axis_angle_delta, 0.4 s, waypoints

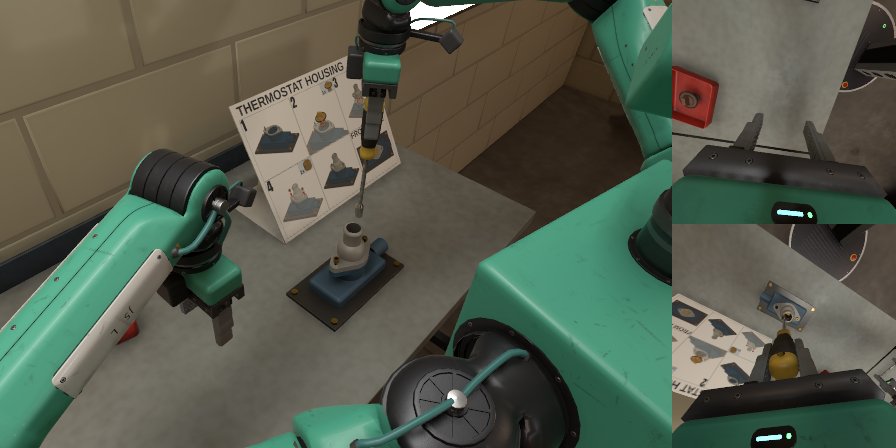R 481 7 352, 0 1 -100, -80 59 0, 32. L 376 338 221, 1 0 -100, -97 -25 -1, 60. Base. Camera -11 444 738, 58 -46 -67, -57 -82 6

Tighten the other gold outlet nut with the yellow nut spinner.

right position: -0.6 2.1 0.0; rotation: -0.01 -0.01 1.00 43.8; gripper: 2.1
left position: 0.0 0.0 0.0
